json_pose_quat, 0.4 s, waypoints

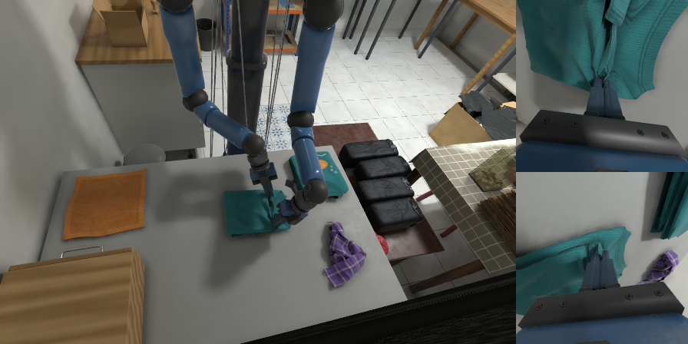R 388 135 41, 29 37 -88, -19 92 33, 5. L 512 161 42, 5 -40 -91, -12 91 -41, 5. Base. Camera 919 18 900, -59 6 -81, -3 99 10
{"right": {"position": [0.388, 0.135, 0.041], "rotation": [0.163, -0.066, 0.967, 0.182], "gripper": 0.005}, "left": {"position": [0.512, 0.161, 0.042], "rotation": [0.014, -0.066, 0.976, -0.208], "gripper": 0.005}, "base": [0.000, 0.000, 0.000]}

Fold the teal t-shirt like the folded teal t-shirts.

{"right": {"position": [0.386, 0.145, 0.037], "rotation": [0.163, -0.066, 0.971, 0.161], "gripper": 0.013}, "left": {"position": [0.510, 0.169, 0.036], "rotation": [0.014, -0.066, 0.982, -0.177], "gripper": 0.020}, "base": [0.000, 0.000, 0.001]}
